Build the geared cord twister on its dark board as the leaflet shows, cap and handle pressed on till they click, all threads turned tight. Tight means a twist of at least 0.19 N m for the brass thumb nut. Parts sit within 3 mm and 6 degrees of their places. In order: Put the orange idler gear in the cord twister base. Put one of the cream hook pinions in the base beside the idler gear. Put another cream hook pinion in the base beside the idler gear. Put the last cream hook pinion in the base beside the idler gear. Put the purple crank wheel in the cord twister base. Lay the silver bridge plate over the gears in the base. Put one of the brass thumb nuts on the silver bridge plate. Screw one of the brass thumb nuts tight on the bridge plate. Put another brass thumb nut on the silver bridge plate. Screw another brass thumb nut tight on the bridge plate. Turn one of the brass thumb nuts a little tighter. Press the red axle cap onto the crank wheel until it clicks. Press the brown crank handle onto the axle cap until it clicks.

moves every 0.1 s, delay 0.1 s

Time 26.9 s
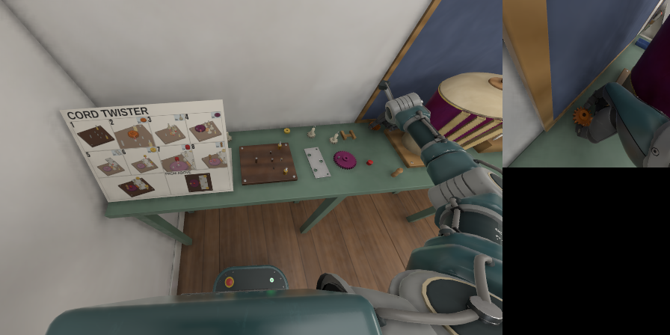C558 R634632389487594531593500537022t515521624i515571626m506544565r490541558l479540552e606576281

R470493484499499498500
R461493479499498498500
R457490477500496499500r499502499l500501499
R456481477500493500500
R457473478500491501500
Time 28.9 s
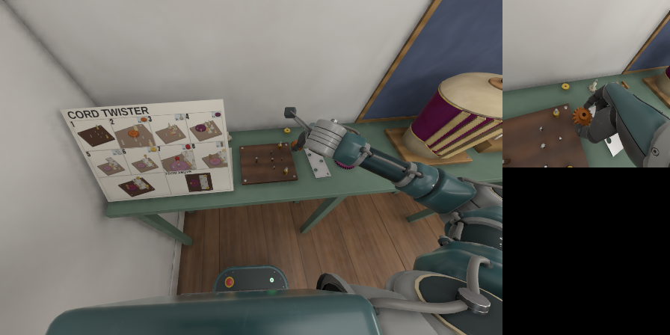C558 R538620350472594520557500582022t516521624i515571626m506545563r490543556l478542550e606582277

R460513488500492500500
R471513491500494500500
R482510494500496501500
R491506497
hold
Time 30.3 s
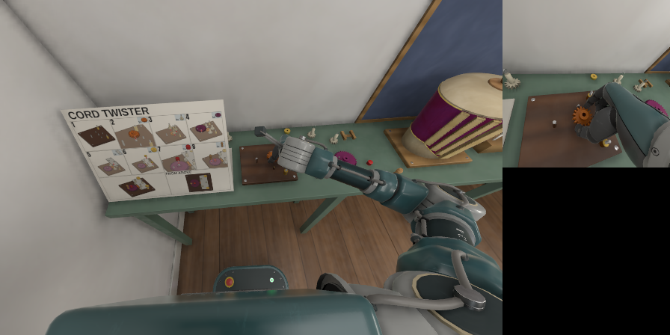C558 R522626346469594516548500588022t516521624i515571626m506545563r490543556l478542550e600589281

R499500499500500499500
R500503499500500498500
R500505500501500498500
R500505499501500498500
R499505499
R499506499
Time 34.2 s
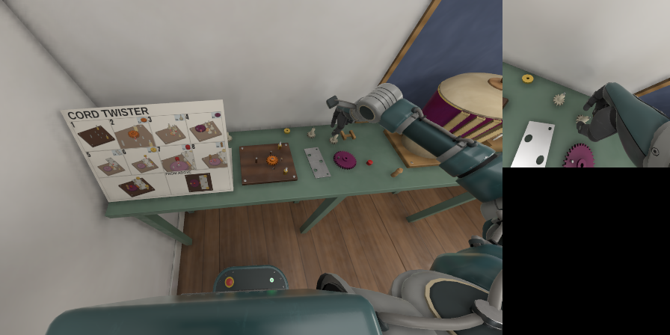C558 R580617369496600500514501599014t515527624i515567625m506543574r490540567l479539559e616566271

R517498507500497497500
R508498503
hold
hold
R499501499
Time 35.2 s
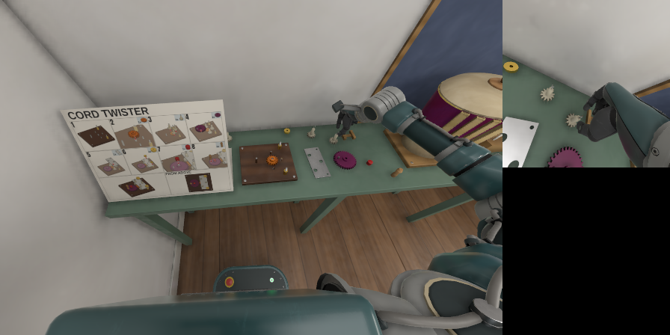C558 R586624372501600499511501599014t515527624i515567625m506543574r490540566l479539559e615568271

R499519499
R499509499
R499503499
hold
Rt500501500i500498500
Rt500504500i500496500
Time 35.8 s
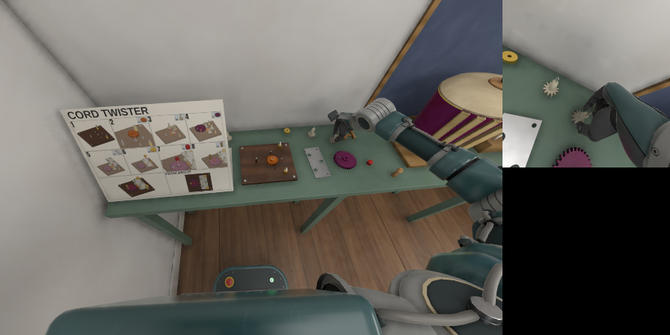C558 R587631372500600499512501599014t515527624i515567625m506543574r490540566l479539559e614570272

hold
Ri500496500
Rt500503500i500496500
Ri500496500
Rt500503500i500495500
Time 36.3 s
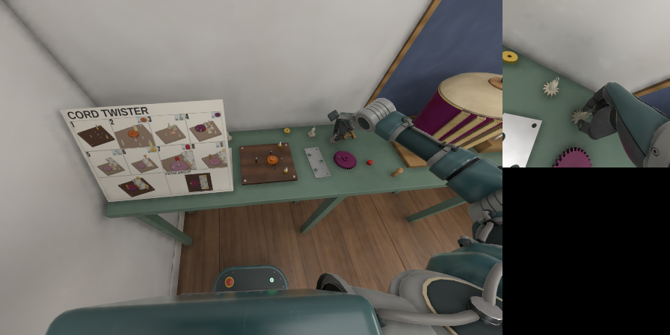C558 R587631372500600499512501599005t515532624i516561625m506543574r490540566l479539559e614570272

Rt500503500i501495500
Rt500503500i501495500
Rt500501500i500498500
Rt500503499i500496498
Rt500507498i501492497m500500497r500501498l500500498
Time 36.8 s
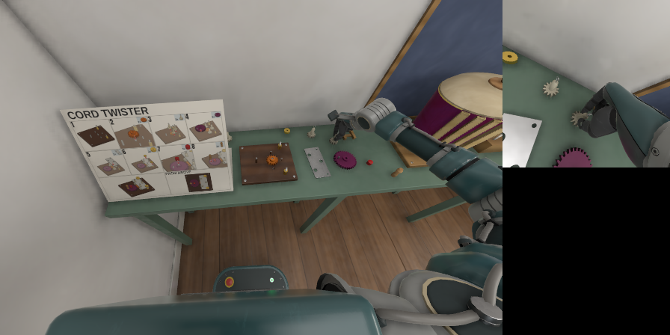C558 R587631372500600499512501599002t515533624i516557626m506543574r490540566l479539559e614570272

Rt501511497i502489496r500500497l500500497
Rm500500497
Rt502511497m500500497r500500497l501500497
Rm500500497r500500497
Rm500500497l501501498
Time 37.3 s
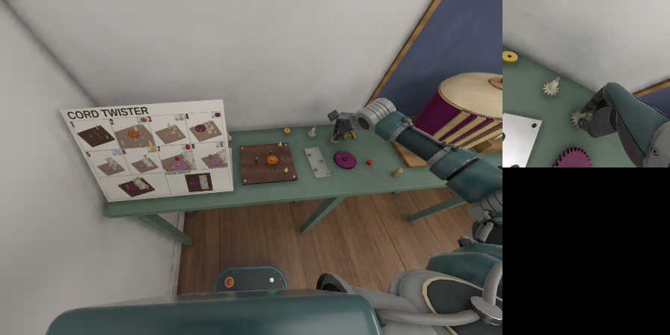C558 R587631372500600499512501599001t515534624i516556625m506544570r490540562l479539556e614570272

R499498499t501510497m500500497r500500497l500500498
R499491499t501509497i501491497m500500497l500500498
R498482498500499500500t501508498i501492498m500500497r500501497l500500498
R492475497500498500500t501507498m500500497l500501498
R485473494500496500500i501493498m500500497
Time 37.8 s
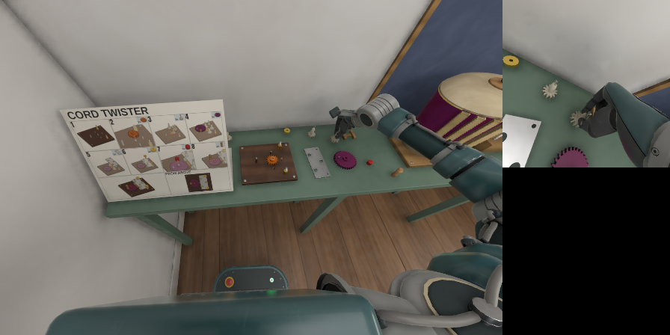C558 R585625372500600499511501599001t515534624i516556626m506544565r490541558l479540552e615568271

R472475489500491500500m500501498r499501499l500501499
R461479485500488500500t501507498l500501500
R452485481500485500500r499501499
R449489480500484500500
R448492480500484500500
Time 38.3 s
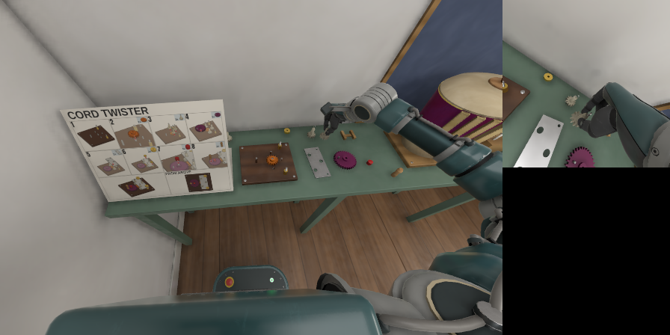C558 R566615364501600500489500599002t515534624i516556626m506545563r490542557l478541552e615567272

R447494480500484501500r500501500e495502509
R447496480500483501500i501494498e493501512
R447497480500483501500m500500501e491505513
R447500482500483500500
R447502485500484500500
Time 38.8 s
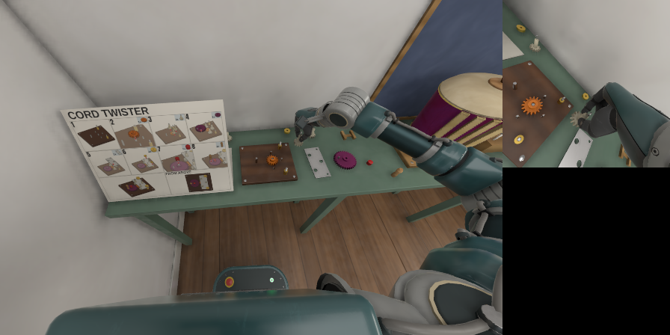C558 R541614356500600500463500593002t515534624i516557626m507545564r490542557l478541552e612568277

R453508492500485500500
R461513498500487501500
R473515501500491501500
R483512502501495501500
R492507501501498500500
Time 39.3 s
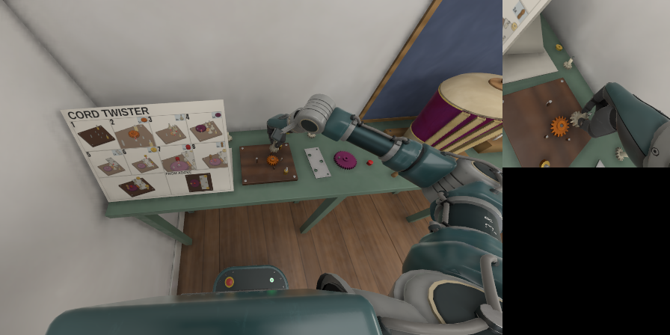C558 R522619354500600500444500583002t515534624i516557626m507545564r490542557l478541552e603575286

R496503500500499500500
R499500499
hold
hold
R499502500501502500500
R499504500502504501500
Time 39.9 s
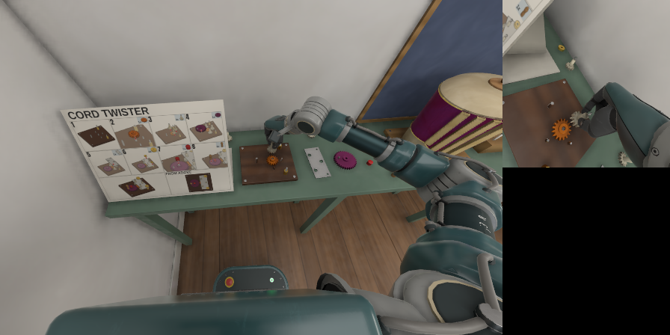C558 R521621354500600500443500582002t515534624i516557626m507545564r490542557l478541552e602576287

R499505500503505501500
R500505499
R499505499
R499505499501501500500
R499505499
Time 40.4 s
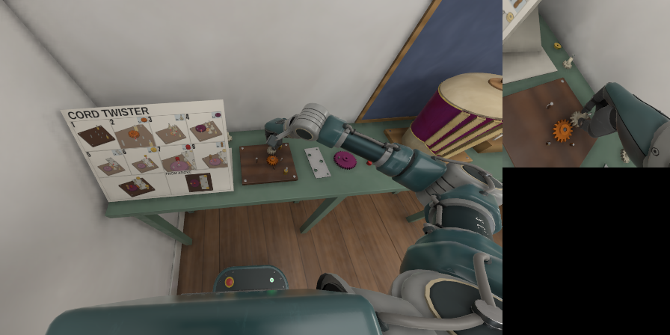C558 R521624355499600503447497585002t515534624i516557626m507545564r490542557l478541552e602578286

R499506499
R499506499
R499505499
R499505499
hold
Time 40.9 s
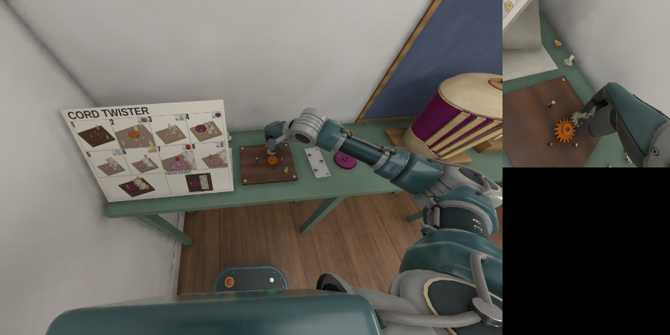C558 R521627355499600504448496585002t515534624i516557626m507545564r490542557l478541552e602579285

R499501499
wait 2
Rt501504499i501496499
Rt500501500i500499500
Rt500499500i500501500
Rt500498500i500501500
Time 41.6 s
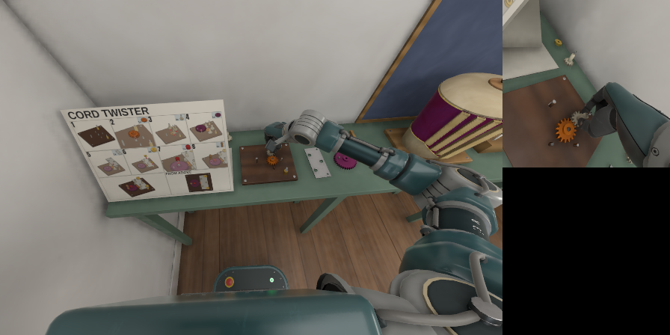C558 R521628355499600504448496585002t515534624i516557626m507545564r490542557l478541552e602580285

R500499499t500498500i500502500
Rt500497500i499503500
R499499499t500494500i499508500m500500502r500500502l500500502
R499497499t500496500i499507499m500498504r500498503
R499491499t500498500m500499503r500497504l500498505
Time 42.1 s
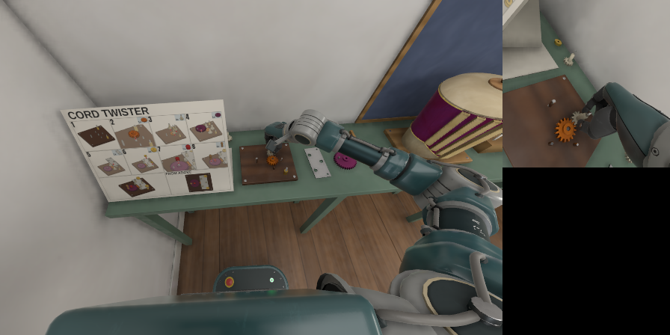C558 R521627355499600504448496585010t515529624i515563626m507545565r490542558l478541553e602580285

R500484499m500498505r500498504l500499503e503490503
R502477500l500500503
R506475500t500499500i500501500m500499504r500500502l501500502
R515479503500502500500r500500502
R526487507500504500500m500500502r500500502
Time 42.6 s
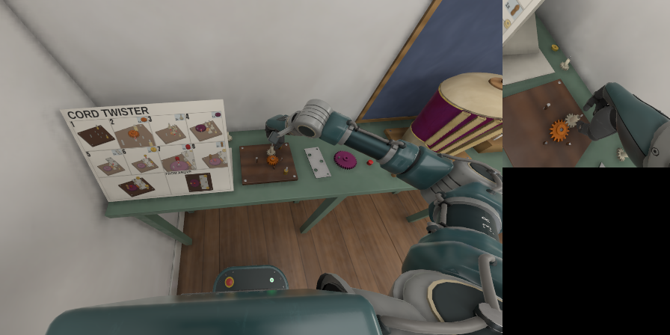C558 R522619355499600504448496585012t515528624i515567625m507542571r490540563l478540557e603575286

R537494512501506501500t500499500m500501502r500500502l500500501
R544497517501507501500r500500502l500500501
R546500521501508501500
R545500525501509501500
R544500527502509500500l501499501
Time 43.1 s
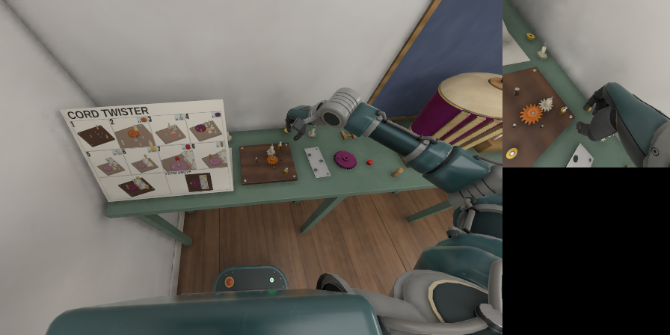C558 R541615362498600505457494590014t515527624i515567625m507543574r490540566l478540559e610570279

R543500528502508500500
R537501527501507500500
R529500524501506500500e498497505
R519500519501504500500
R512500513500502500500
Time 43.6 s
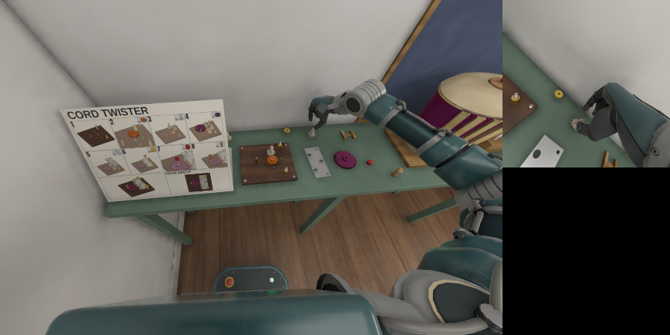C558 R562616376498600507470492595014t515527624i515567625m507543574r490540566l479539560e611569278

R505500506500501500500
R501499501
hold
hold
R499507499500501499500
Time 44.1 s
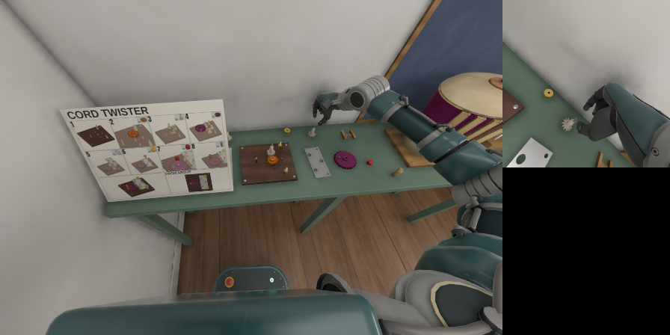C558 R565616380497600507472492596014t515527624i515567625m507543574r490540566l479539560e610569280

R499516499
R499526499
R499529499500501500500
R499527498
R499519498
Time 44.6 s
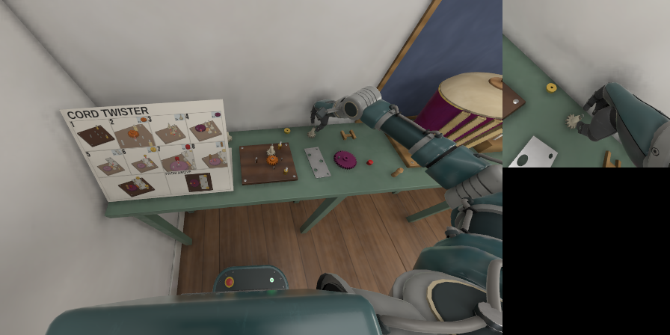C558 R565627380498600507473493596014t515527624i515567625m507543574r490540566l479539560e608573280

R499510499
hold
hold
Rt500503500i500498500
Rt500505500i500496500
hold
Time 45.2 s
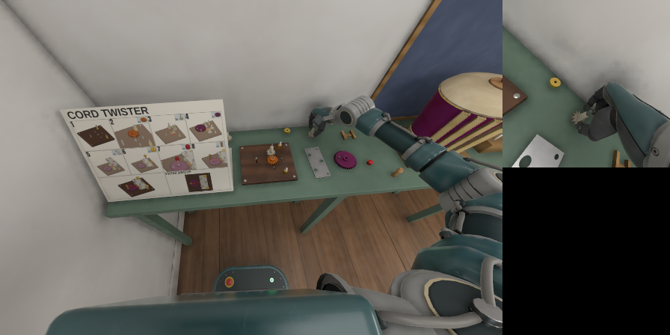C558 R565631380498600507473493596013t515527624i515567625m507543574r490540566l479539560e608574280

Rt500504500i500496500
Rt500504500i500496500
Rt500504500i500496500
Rt500504500i501496500
Rt500504500i501496500
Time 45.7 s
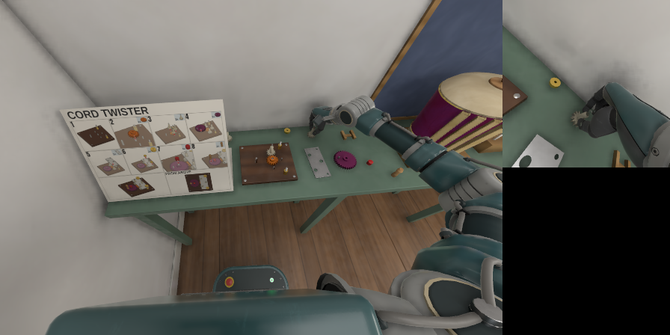C558 R565630380498600507473493596003t515534624i515561625m507543574r490540566l479539560e608574280

Rt500504500i501495500
Rt500503499i500497499
Rt501507497i501493497m500500498r500501498l500501498
Rt501511496i501490496m500500497r500500497l501500497
hold
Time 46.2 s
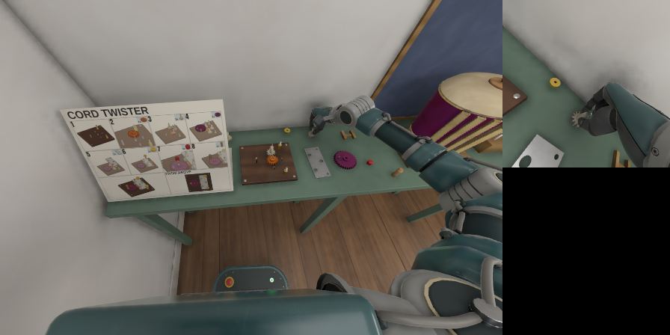C558 R565630380498600507473493596000t515536624i516559625m507543574r490540566l479539559e608574280

Rm500500497r500500497l501500497
Ri502490497m500500497r500500497
Rm500500497l500500498
Rm500500497r500500497l500500498
R499498499
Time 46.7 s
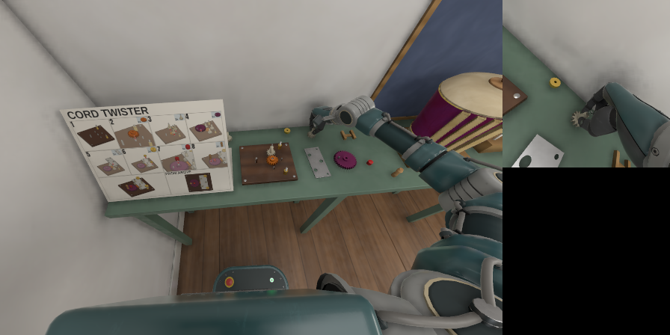C558 R565630380498600507473493596000t515536624i516558625m507544568r490540561l479539555e608574280

R499491499t501509497i501492497m500500497r500501497l500501498
R498483498t501508497m500500497l500501498
R495477492500501500500t501507498i501493498r500501498
R489476485500502500500m500501498r500501499l500501499
R481478474501503500500r500501499l500501499
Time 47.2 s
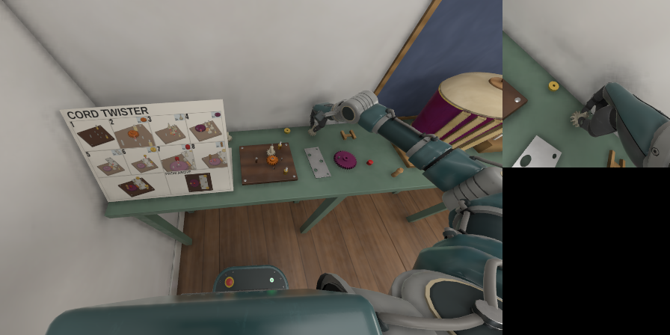C558 R564625379498600507474493596000t516536624i516558625m507544565r490540558l479540552e609572279

R472483466501504500500i500494498r500502499
R465487461500505500500e506495492
R460490462499506500500
R458495463499506500500
R457500464499506500500t501506498r499500500
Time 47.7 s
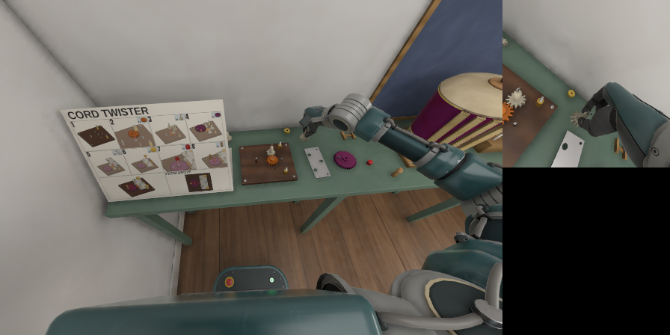C558 R550617363499600508482492598000t516536624i516558625m507545564r490542556l478541551e612570275

R461504467500505500500
R467507472500505500500m500500501l500500501
R476509479t500506498
R483508486499502500500
R491505493
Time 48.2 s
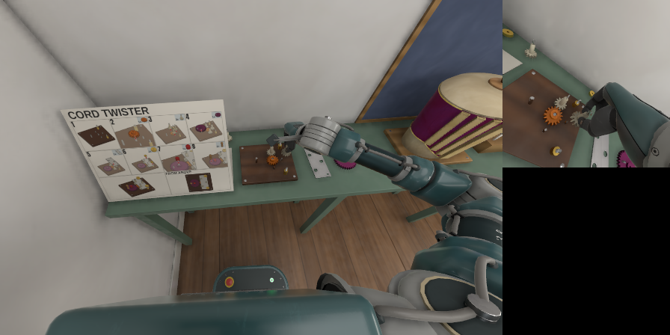C558 R532620348499600508491492599001t516536624i516558625m507545564r490542557l478541552e607578279

hold
hold
hold
hold
R499502499501499500500
R499504499501497500500
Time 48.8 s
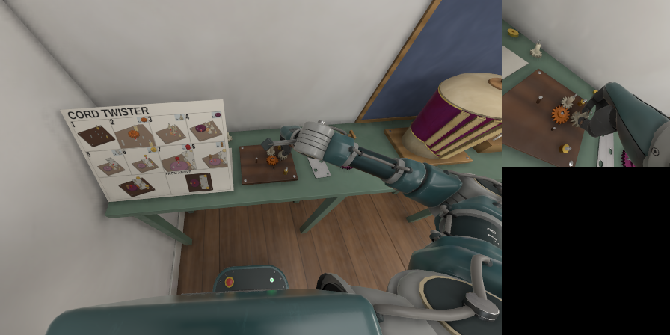C558 R530621347499600508491492599001t516536624i516558625m507545564r490542557l478541552e606579280

R499506498501496499500
R499505499501497499500
R498505499
R499505499
R499506499
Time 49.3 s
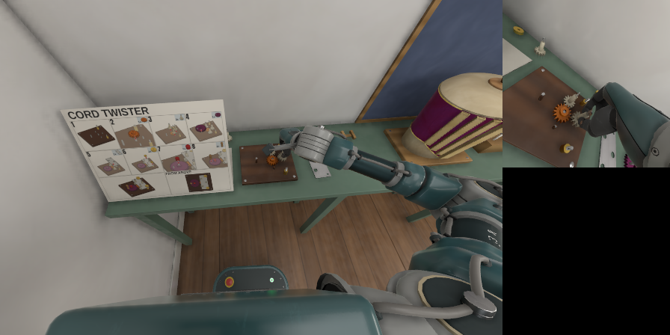C558 R530624347500600509487491599001t516536624i516558625m507545564r490542557l478541552e607580278

R499505499
R499505499
R499505499
R499505499
R499503499
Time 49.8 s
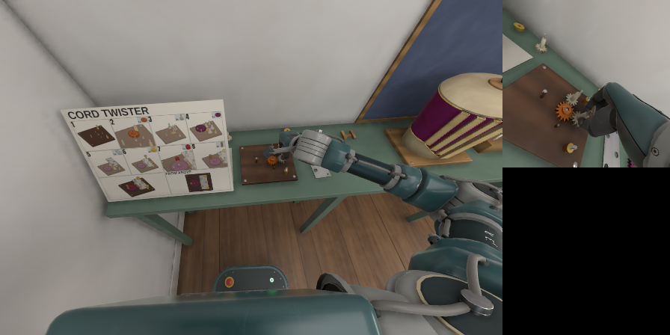C558 R530627347500600509487491599001t516536624i516558625m507545564r490542557l478541552e606581278

hold
R499500499
hold
hold
Rt500502499i500497499
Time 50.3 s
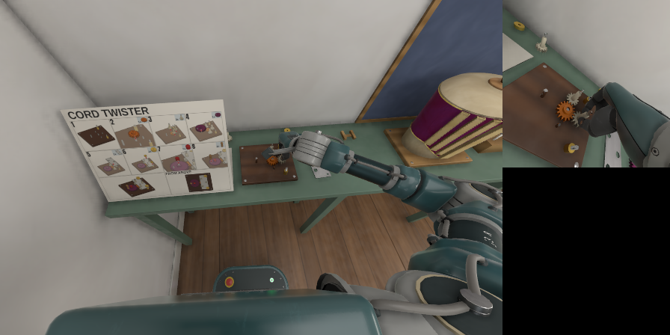C558 R530628347500600509487491599001t516536624i516558625m507545564r490542557l478541552e606581278

Rt500499500i500501500
R499499499t500499500
Rt500498500i500502500
Rt500498500i500502500
Rt500496500i499504500
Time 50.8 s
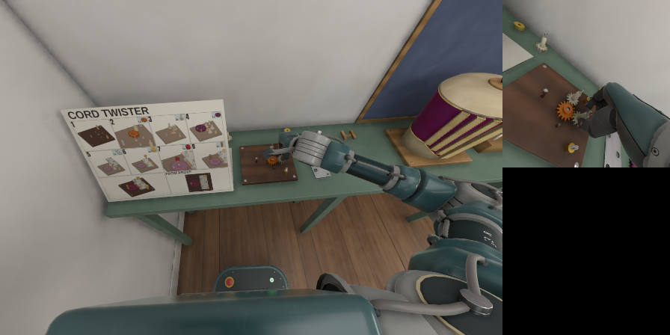C558 R530628347500600509487491599004t515534624i516560625m507545565r490542557l478541552e606581278

Rt500495500i499505500m500500502r500500502l500500502
R500498499m499499507r500498506l501497503
R500492499t500497500l500499503
R499484499m499501504r500500504
R497475499500499500500m500500502r500501503l501500502e503488505
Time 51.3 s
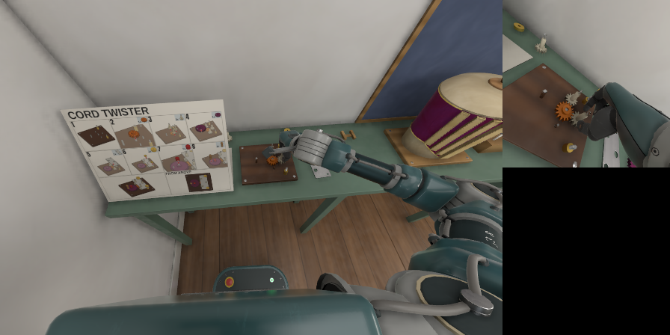C558 R530625346500600509487491599011t515528624i515566625m506544571r490541562l478540555e607580278

R496470498500497499500t500498500i500501500m500500502r500500502l501500502
R493475496500494498500m500500502r500500502
R490483496500491498500i500501500m500500502l500500502
R485490498500488497500m500500502r500500501
R482492502501485496500r500499501
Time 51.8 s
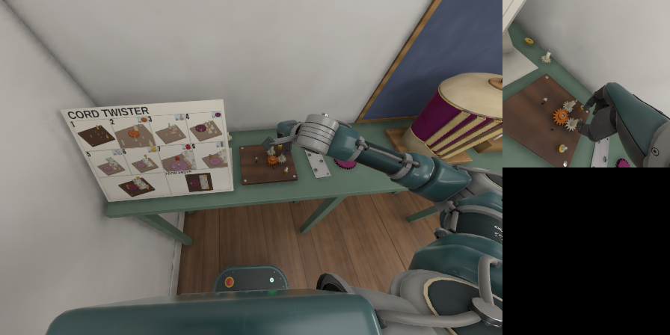C558 R527614346501600509477491597014t515527624i515567625m506544573r490541565l478540558e607576281

R479495506501482495500l500500501
R480496509501481495500
R480498510501482496500l501500501
R480500510502482496500
R479501510503481496500
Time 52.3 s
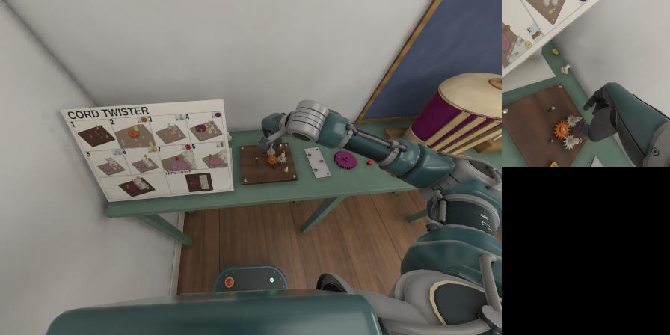C558 R517612350506599511447493585014t515527624i515567625m506544574r490540566l479539559e602575288

R480501510503481496500
R481502510503482496500
R481503510503482496500
R480503510503481497500
R481502510504481497500e489495512
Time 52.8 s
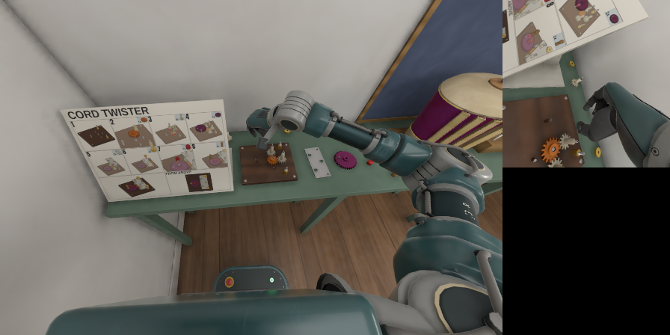C558 R508614356509598519422495562014t515527624i515567625m506544574r490540566l479539559e596574294

R481503510504481497500
R481502511504482498500
R480503510504482498500
R480502510505481498500
R481502509505481498500
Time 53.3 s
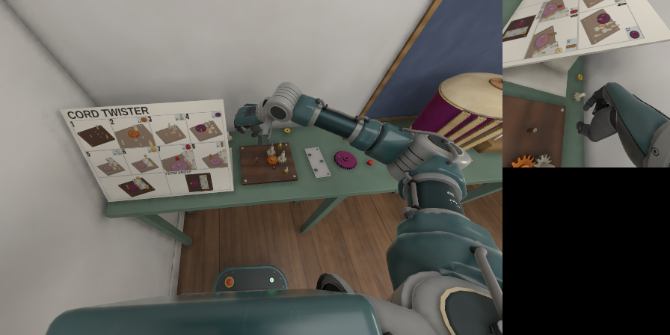C558 R497615363505596528404496529014t515527624i515567625m506544574r490540566l479539559e587573302

R481502509505481498500
R480501508505482498500
R479500509505482499500
R478500509505481499500
R478500510505481499500
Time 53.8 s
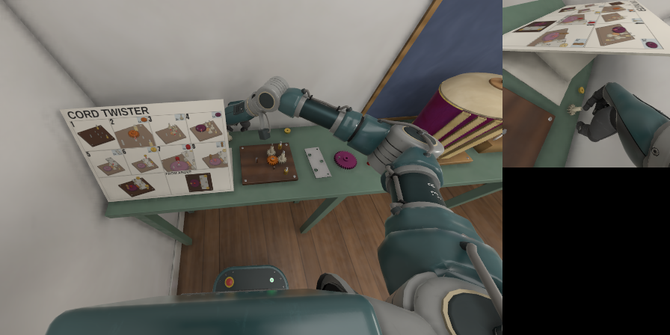C558 R487616369497593537400498496014t515527624i515567625m506544574r490540566l479539559e578573308

R479500511505483500500
R482500511504485500500
R486500510503489500500
R490499508502492500500
R494499504
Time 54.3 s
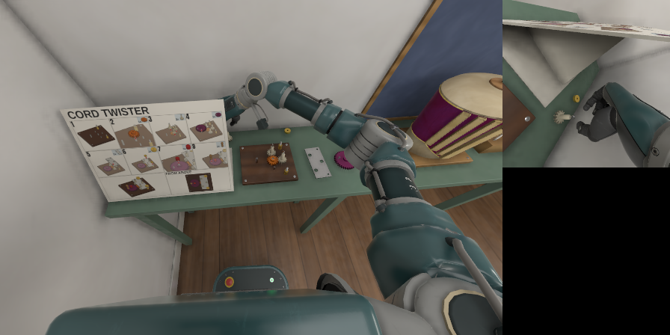C558 R479616374488591540404499473014t515527624i515567625m506544574r490540566l479539559e569574311

hold
R499500499
hold
hold
R500507499
R500515499501501499500e499503499
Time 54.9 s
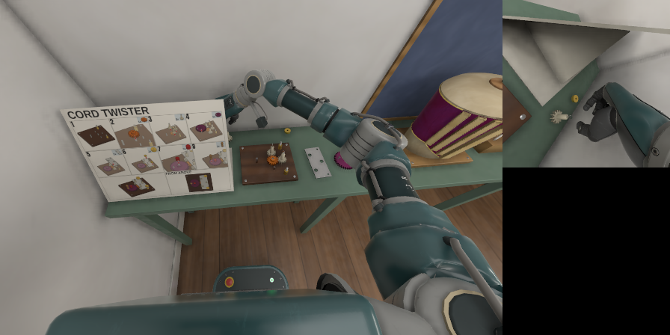C558 R478616375487591540404499471014t515527624i515567625m506544574r490540566l479539559e567574312

R500525499
R500530500
R500529499
R499521499
R499511499
